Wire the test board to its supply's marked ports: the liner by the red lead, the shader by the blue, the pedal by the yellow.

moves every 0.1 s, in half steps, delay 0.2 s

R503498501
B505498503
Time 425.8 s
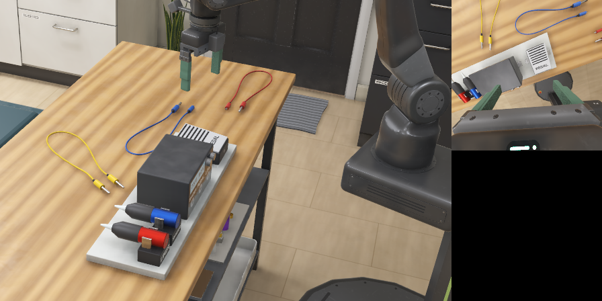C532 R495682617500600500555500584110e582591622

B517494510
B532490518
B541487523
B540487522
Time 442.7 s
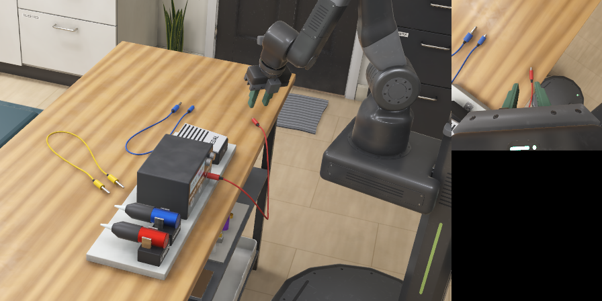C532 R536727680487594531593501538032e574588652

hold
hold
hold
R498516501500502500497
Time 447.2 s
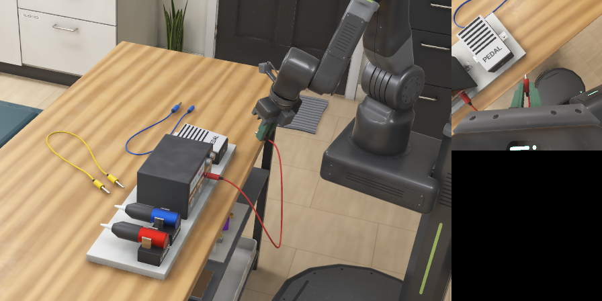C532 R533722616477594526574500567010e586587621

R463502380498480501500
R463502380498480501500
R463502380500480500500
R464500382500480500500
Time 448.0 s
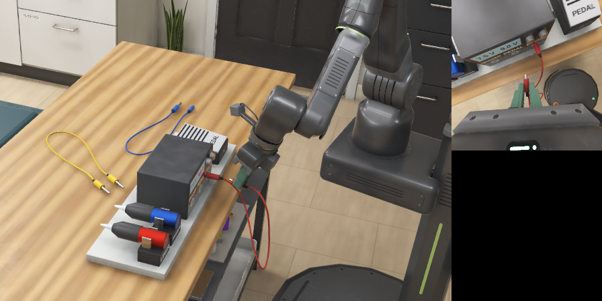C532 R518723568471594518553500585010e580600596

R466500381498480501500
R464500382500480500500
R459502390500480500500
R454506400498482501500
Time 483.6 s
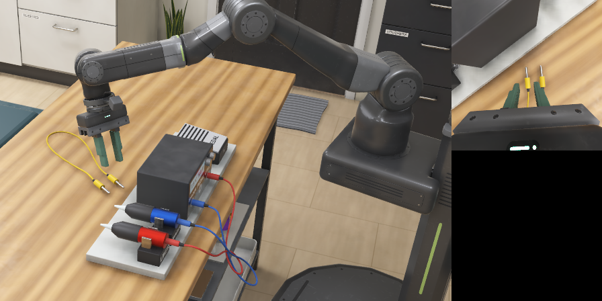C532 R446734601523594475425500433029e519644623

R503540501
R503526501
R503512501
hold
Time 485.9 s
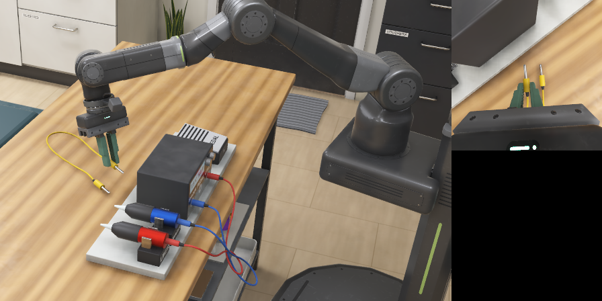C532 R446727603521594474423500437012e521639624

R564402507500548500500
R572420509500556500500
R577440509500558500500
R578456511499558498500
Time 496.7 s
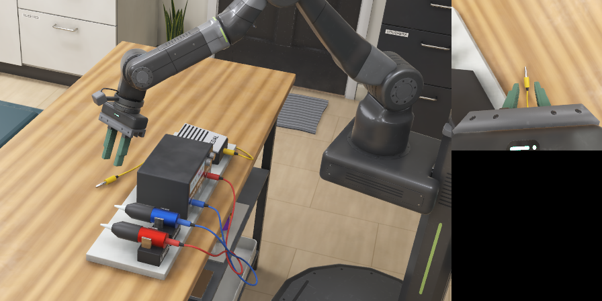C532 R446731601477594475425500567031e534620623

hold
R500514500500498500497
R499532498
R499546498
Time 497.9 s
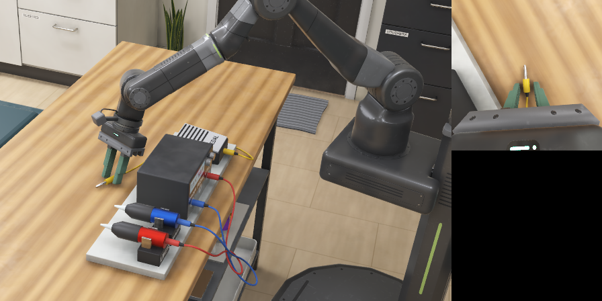C532 R446743600478594474425500566028e530627621

hold
hold
hold
hold
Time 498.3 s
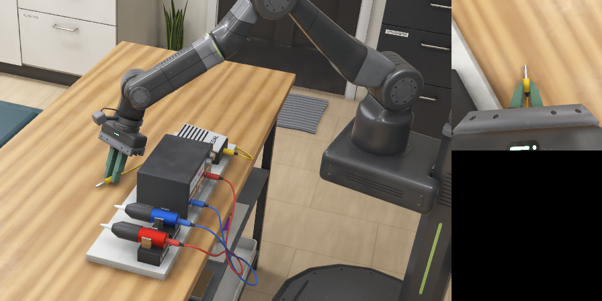C532 R446743600477594474425500566012e530627621

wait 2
R506474506
R507448512
R511416519
R514396524
R524386530500502500500
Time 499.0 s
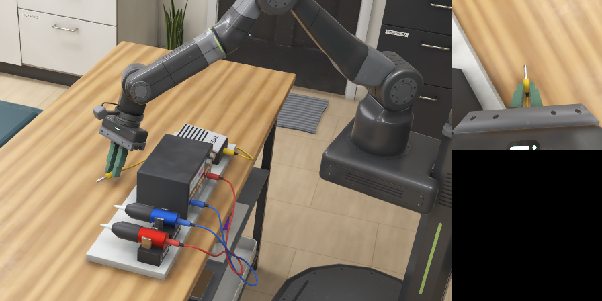C532 R447733602477594474425500566012e534621624

R538388534502504499500
R558398536502508499500
R575412538500512500500
R590430540500514500500
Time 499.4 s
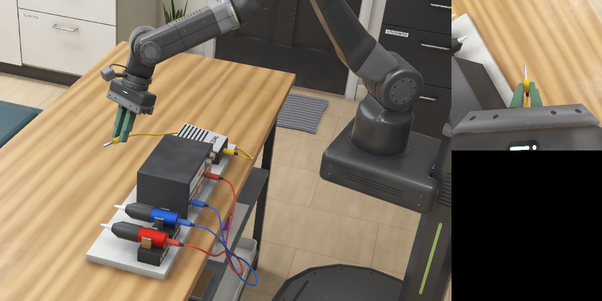C532 R452713608477594475426500568012e547606629

R602444541500518500500
R611454536500520500500
R615460531500522500500
R617466518501524497500
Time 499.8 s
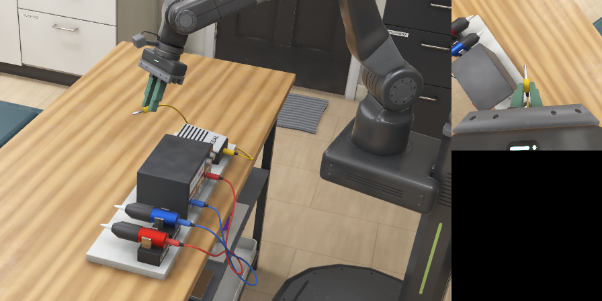C532 R475698617473594478436500577012e568591635

R619472503501528497500
R615482480500534500500
R608492456500536500500
R594504432499538498500
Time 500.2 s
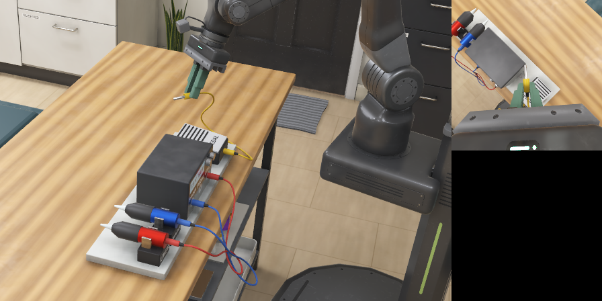C532 R499692618469594484454500589012e592583639

R582516418499540498500
R574526411499542498500
R569534407497544499500
R562544407497544499500
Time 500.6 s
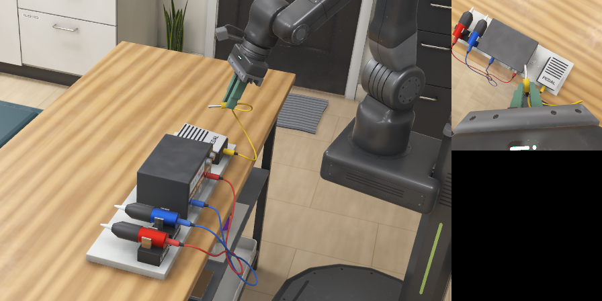C532 R516694604466594493477499597012e601581637

R552556410497544499500
R527576420497540499500
R504592431499536498500
R478600450499526498500
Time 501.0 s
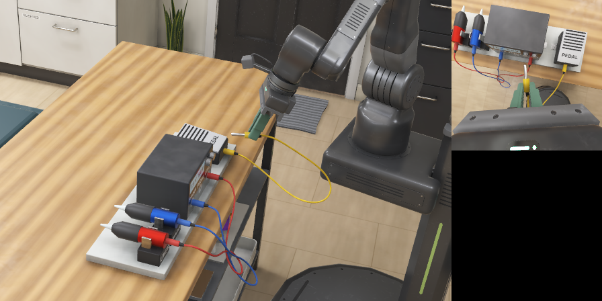C532 R528704585465594503509500600012e596585622

R461598469498518501500
R451580491498510501500
R446556503498506501500
R449536511
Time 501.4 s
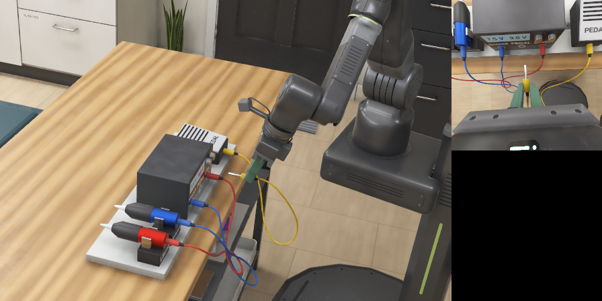C532 R523724575466594510526500596012e581596602

R459522512
R477510509500500500500
hold
hold
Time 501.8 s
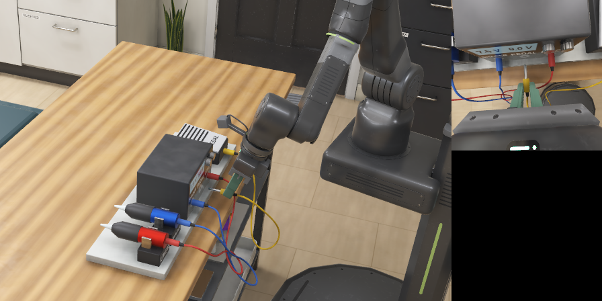C532 R513732577467594510528500596012e574600600

hold
hold
hold
R498500501
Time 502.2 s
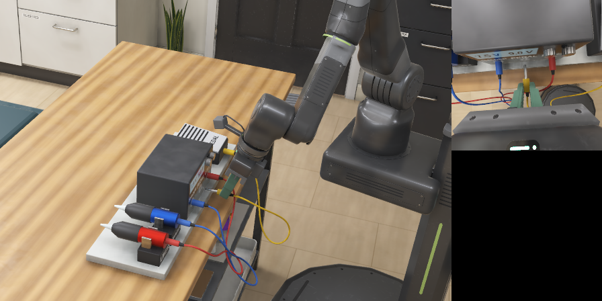C532 R513732577467594510528500596012e573600600

hold
hold
hold
hold
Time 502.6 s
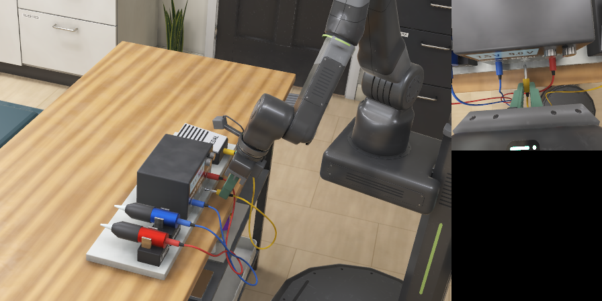C532 R512732577467594510528500596012e573601600

hold
hold
hold
hold
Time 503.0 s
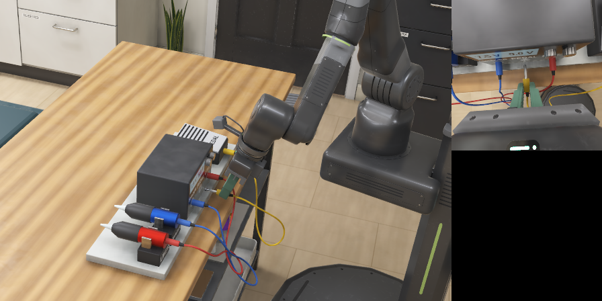C532 R512732577467594510528500596012e573601600

hold
hold
hold
hold
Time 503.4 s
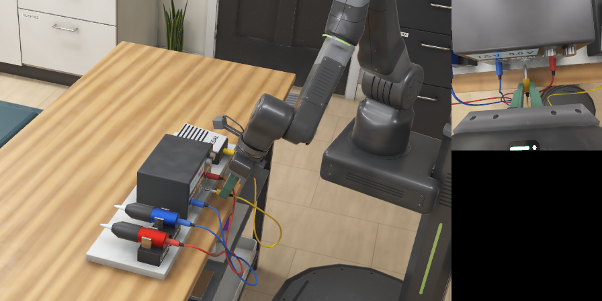C532 R512732577467594510528500596012e573601600

hold
hold
hold
hold
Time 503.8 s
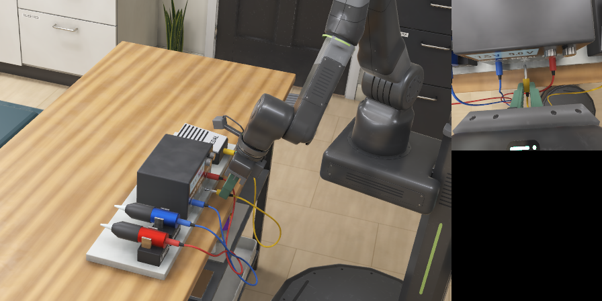C532 R512732577467594510528500596012e573601600

hold
hold
R494500506
R486500508
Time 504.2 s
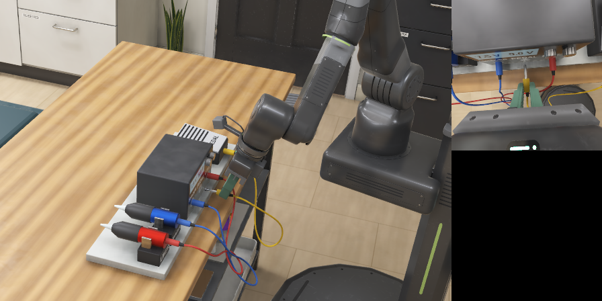C532 R512732577467594510528500596012e573601600

R483500510499500498500
R482500508
R483500507
R482498508
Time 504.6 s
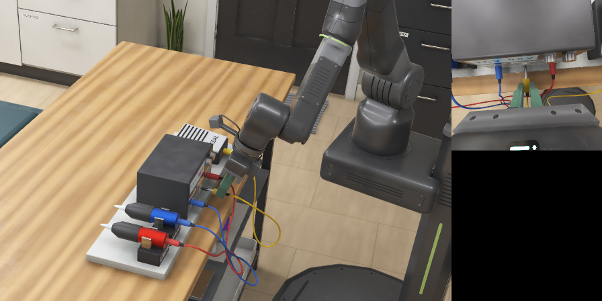C532 R509732578467594509528500596012e571601600

R482498508
R481498507
R479500508
R479500508
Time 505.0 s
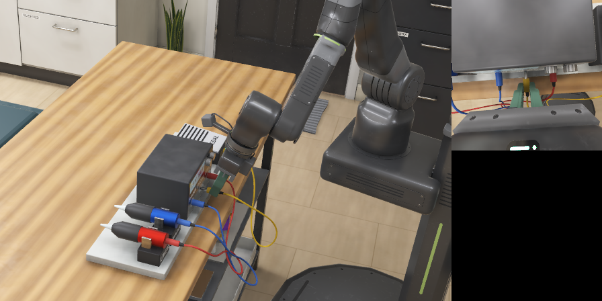C532 R506732579468594509528500596012e569602601

R475500510
R475500510
R482500508
hold
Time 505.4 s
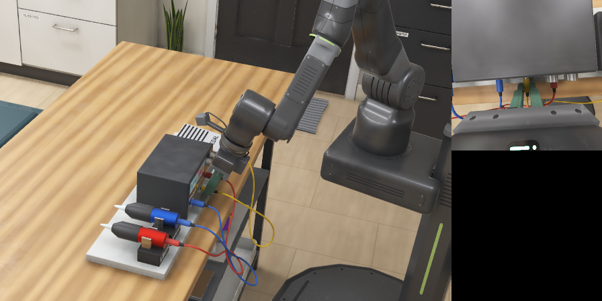C532 R503732580468594509528500596012e567603601

hold
R497500502
R504500500
R507500500
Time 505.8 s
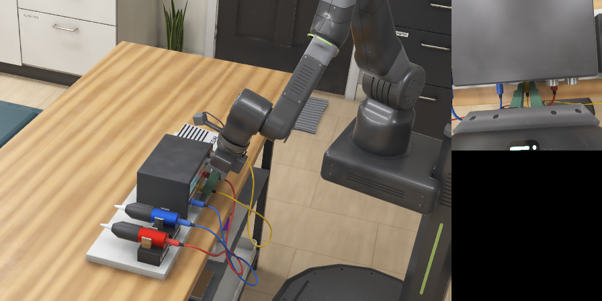C532 R503732580468594509528500596012e567603601

hold
hold
R501498502 B500500500
R503498501500500500500
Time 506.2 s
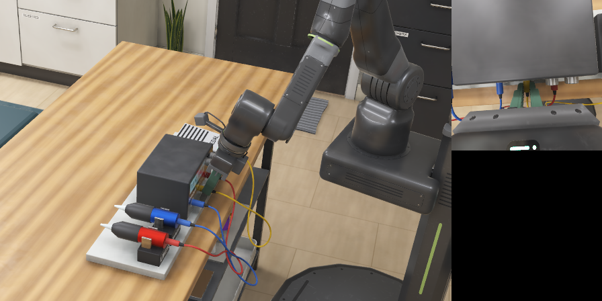C532 R503732580467594509528500596012e568602601

hold
R501498502
R501498502500500500516
hold
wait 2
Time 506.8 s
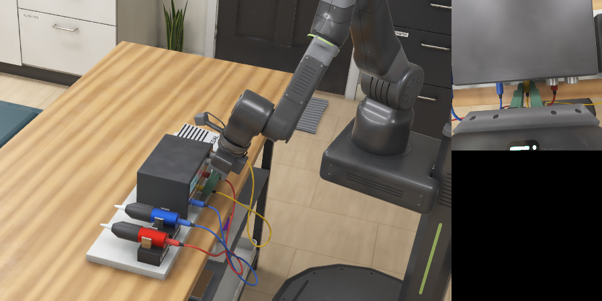C532 R503732580467594509528500596012e568602601

hold
hold
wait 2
R513476499
R527450494500502500508
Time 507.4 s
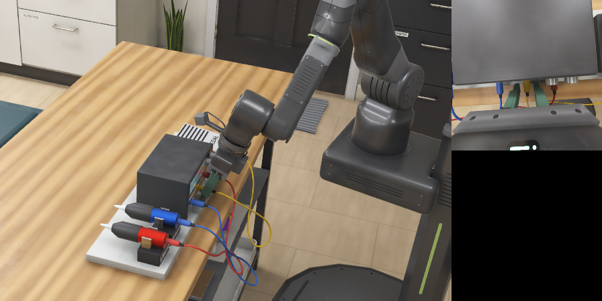C532 R503732580467594509528500596028e568602601

R544422488
R557410486500500500514
R566406483
R570414481500500500517
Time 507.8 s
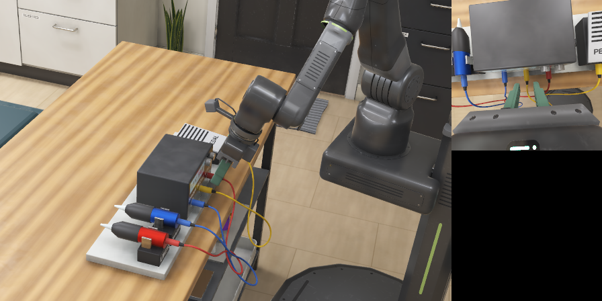C532 R511718578467594509528500596028e580594608

R558434485
R541454490
R520476495
hold
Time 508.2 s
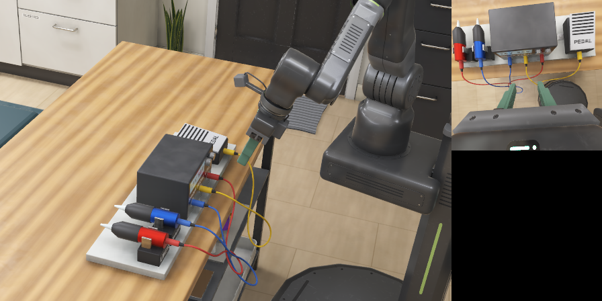C532 R523703574467594509528501596045e592587616

hold
hold
hold
hold
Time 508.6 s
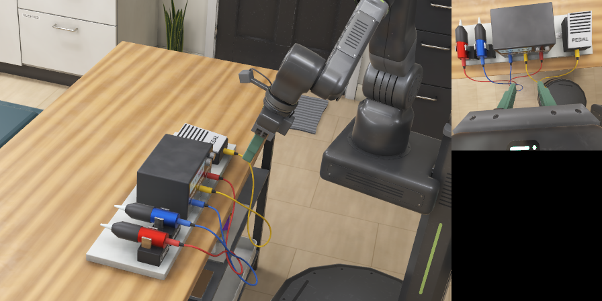C532 R524702574467594509528500596045e593587616

hold
hold
hold
hold
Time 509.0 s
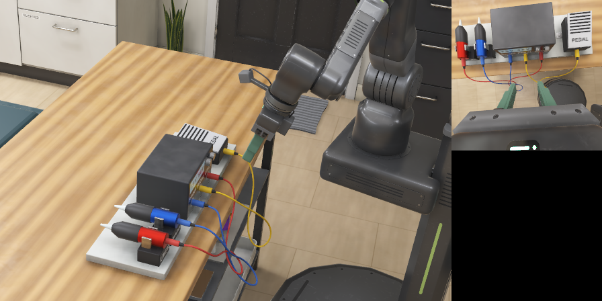C532 R524702574467594510528500596045e593587616

hold
hold
hold
hold
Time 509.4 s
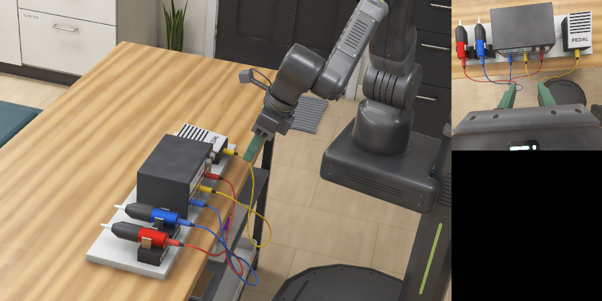C532 R524702574467594510528500596045e593587616

done
